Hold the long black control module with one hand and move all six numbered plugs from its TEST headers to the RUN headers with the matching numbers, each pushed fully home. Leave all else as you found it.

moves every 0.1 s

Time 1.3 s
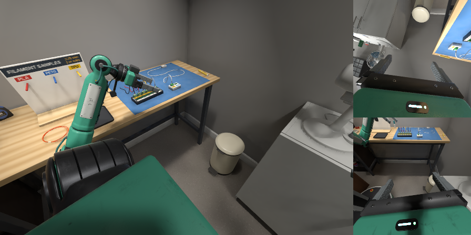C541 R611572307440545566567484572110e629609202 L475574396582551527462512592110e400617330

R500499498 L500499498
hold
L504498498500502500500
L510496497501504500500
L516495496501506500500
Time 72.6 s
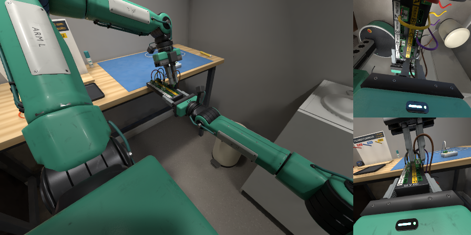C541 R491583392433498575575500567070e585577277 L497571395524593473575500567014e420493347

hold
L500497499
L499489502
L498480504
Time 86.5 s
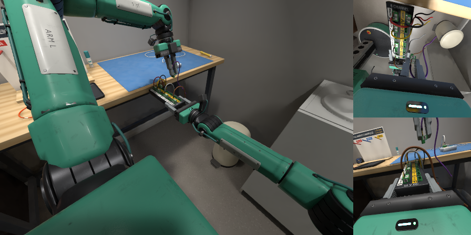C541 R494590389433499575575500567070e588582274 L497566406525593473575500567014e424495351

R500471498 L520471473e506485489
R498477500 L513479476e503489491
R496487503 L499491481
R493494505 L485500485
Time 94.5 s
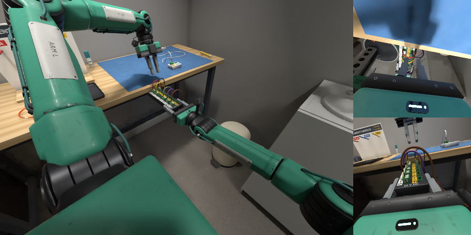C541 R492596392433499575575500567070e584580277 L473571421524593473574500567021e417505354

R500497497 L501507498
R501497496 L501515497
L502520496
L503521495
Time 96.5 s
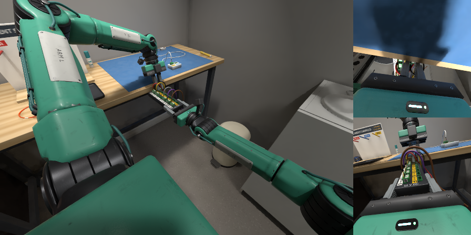C541 R492596391434499575575500566070e585581276 L478592417525593473574500567014e416511358

hold
hold
hold
hold
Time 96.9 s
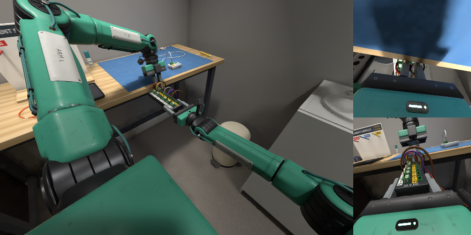C541 R492596391434499575575500566070e585581276 L478592417525593473574500567014e416511358

hold
hold
hold
hold
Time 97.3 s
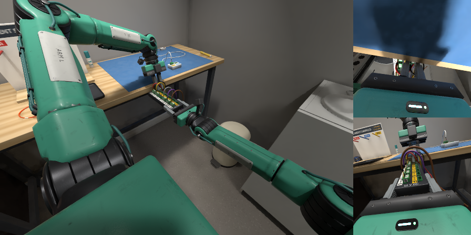C541 R492596391434499575575500566070e585581276 L478592417525593473574500567014e416511358

hold
hold
hold
hold
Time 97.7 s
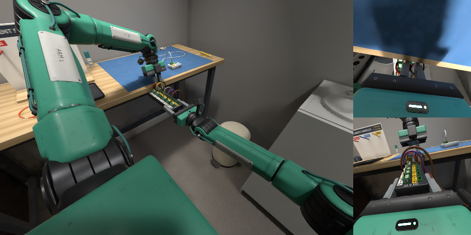C541 R492596391434499575575500566070e585581276 L478592417525593473574500567014e416511358

hold
hold
hold
L500495498
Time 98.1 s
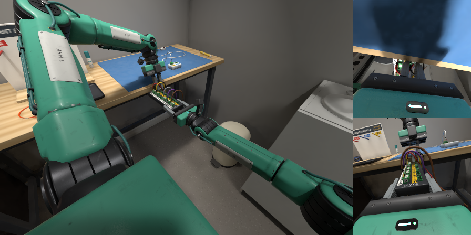C541 R492596391434499575575500566070e585581276 L478592417525593473574500567014e416511358

L500490498
L500486498
L500480498
L500477498
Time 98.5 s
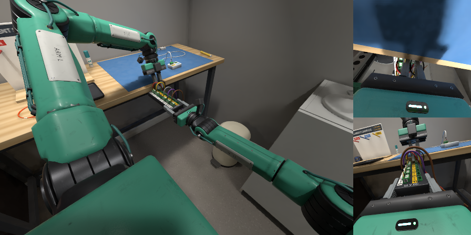C541 R492596391433499575575500567070e585581276 L478589416524593473574500567014e416510356

L500482498
L500494499
Le505499502
hold
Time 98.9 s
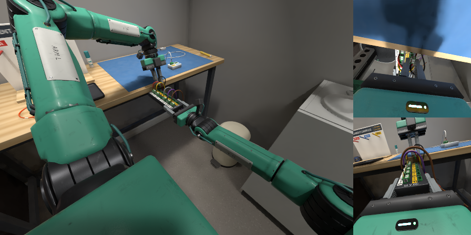C541 R492596391434498575575500566070e585582276 L478584417525593473574500567014e416508356

hold
hold
hold
hold
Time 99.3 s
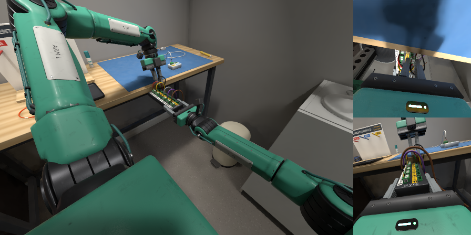C541 R492596391434499575575500566070e585582276 L478584417524593473574500567014e416508356

hold
hold
hold
R500499497 L497490502
R501500496 L494482506
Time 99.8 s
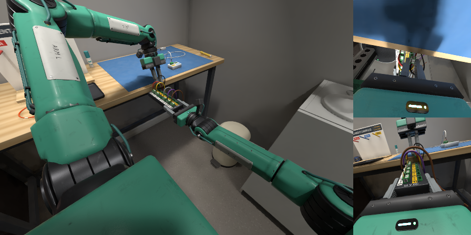C541 R492596391434498575575500566070e585582276 L477582418525593473574500567014e416507356

R504500493 L497478507
R506496491 L503477505
R505488493 L510472506
R502480496 L514466506
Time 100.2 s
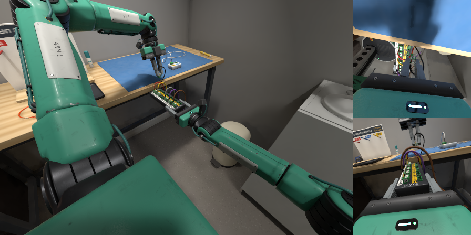C541 R494594389434498575575500566070e588584274 L479571422524593473574500567014e419505356

R499473497 L516464500
R499470498 L518466490e512484495
R499472498 L521470479e508482491
R498477499 L523477472e504484489
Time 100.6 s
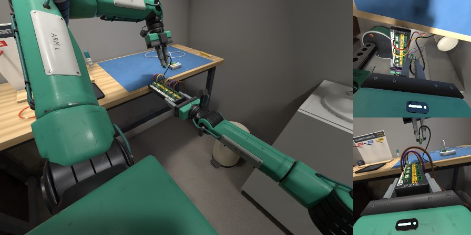C541 R494583389434499575575500566070e589582274 L488559417524593473574500567014e424498354

R496487502 L518488475e501490492
R494494505 L510497481e498495495
R493499505 L497503484500500499500e490500494
R494500503 L487506483
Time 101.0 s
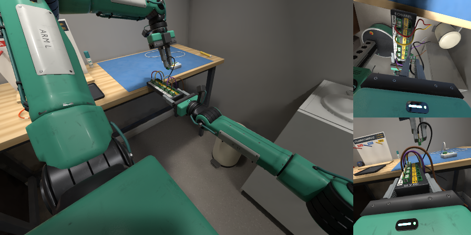C541 R492582392434498575575500566070e586578276 L490558409525593473574500567014e422495350

R497501500 L479509480
R498501499 L477513480
R500501498 L481518484
L488520489
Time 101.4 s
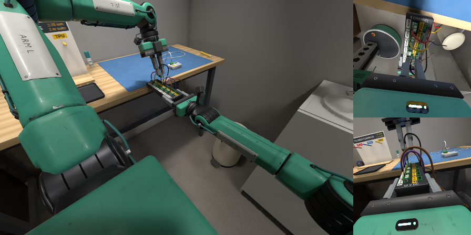C541 R491583392434498575575500566070e586577277 L482564402525593473574499567014e412498345

L494522494e497506503
L497521497
L499517498
L499511499
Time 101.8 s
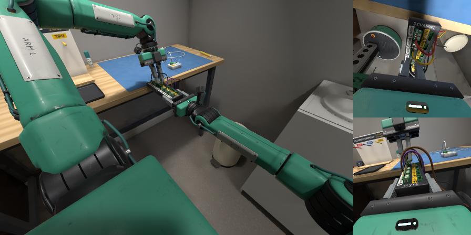C541 R491583392434498575575500566070e586577277 L481574401525593473574500567014e410500345

L500504499
hold
hold
hold
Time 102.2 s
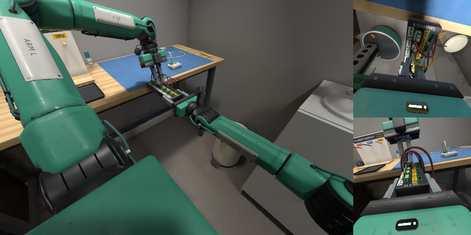C541 R491583392434498575575500566070e585577277 L481575401525593473574500567014e410501346

hold
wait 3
L499501498500500501500
L499503498
L500504498
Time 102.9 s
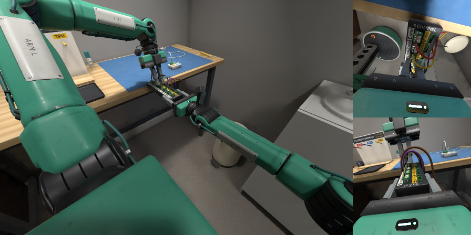C541 R491583392434498575575500566070e585577277 L481576401524593473574500567014e410501346

L500505498
R499497498 L499506498
R499496498500500500500 L499508498
L499510498501500500500
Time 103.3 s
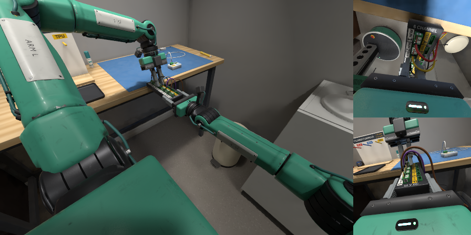C541 R491583392434498575575500566070e585577277 L481577401524593473574500567014e410502347

L498512498
R499495498 L498513498
L498513498
hold
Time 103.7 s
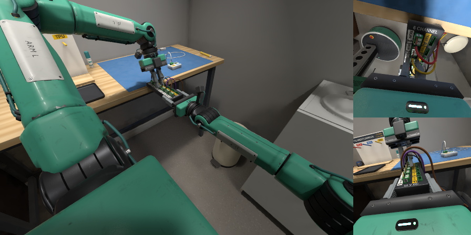C541 R491583392434499575575500566070e585578278 L481579401525593474574499567014e409503347

hold
hold
L498511498
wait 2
R500496498 L498508498500500501500
R500497498 L499505498
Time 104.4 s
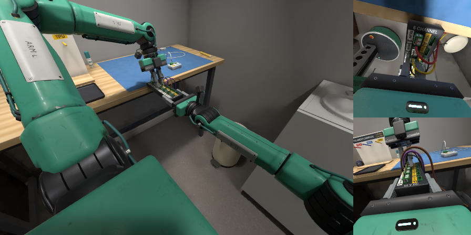C541 R491583392434499575575500566070e585577278 L481578401526593474574498567014e409503347

R500498498 L499502499
R500499498 L499499499501500501500e504497501
L499498499
R500499497 L500498498501500501510
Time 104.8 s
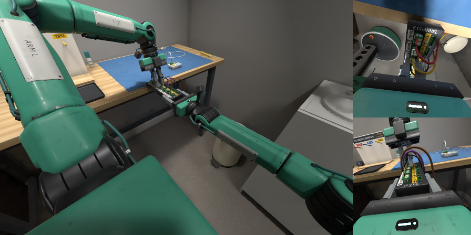C541 R491582392433499575575500567070e586576277 L481578401525593474574498567014e409502346

L500499498500500500507
L500499499500500500500
hold
L499496499
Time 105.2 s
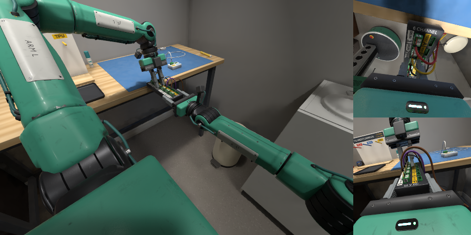C541 R492583392434499575575500566070e586577277 L481578401525593474574499567021e409502346

L497488501
L495478504
L492466507500500501500
L490458510e507490497
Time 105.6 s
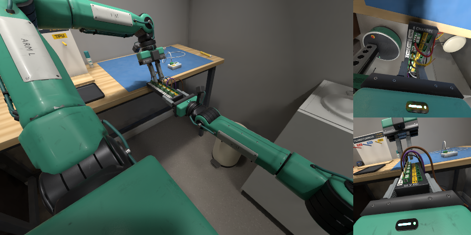C541 R492583392434498575575500566070e586577277 L478570403525593474574499567021e409500345

L490459510e509490499
L490466510499501500540e508495502
L488478514498501499540e507503508
L485487520497500498540e507509514
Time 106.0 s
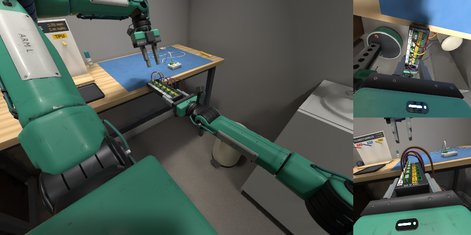C541 R491583392434498575575500566070e585577277 L474556409525593472575500566046e412497345

L482494526496500497530e508515519
L481498528495500496500e510518523
L483506524495500495500e509520522
L487513517495500495500
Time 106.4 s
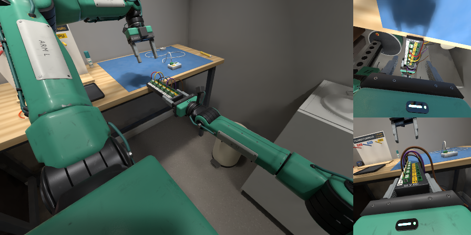C541 R491583392434498575575500566070e586577277 L466556421530589466575500566076e415504352

L492522509494500495500
L495528504494500494500
L497529501494499495500
L497525501495500496500
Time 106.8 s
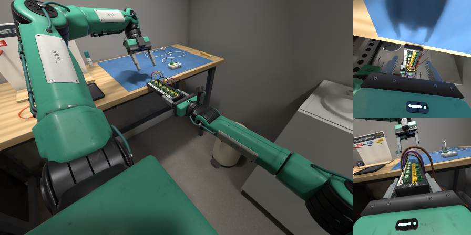C541 R492583392434498575575500566070e586577277 L464567424537583458575500567076e414514358

L498517500497500497500
L499511499498500498500
L499504498
hold
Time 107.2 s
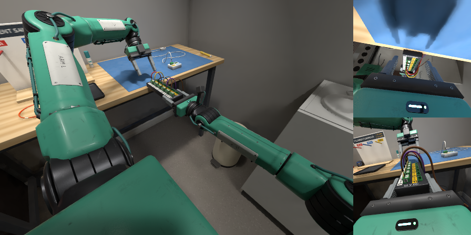C541 R492583392434498575575500566070e586577277 L463572425540580455575500566076e414519360

hold
hold
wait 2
L504507494
L509516489500500499500
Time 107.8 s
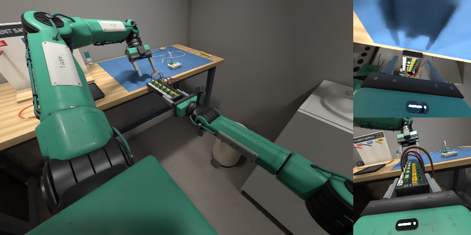C541 R492583392434498575575500566070e586577277 L464575423540580455575500566076e413519360

L511522486e495506499
L511521485
L511515485
L510508487
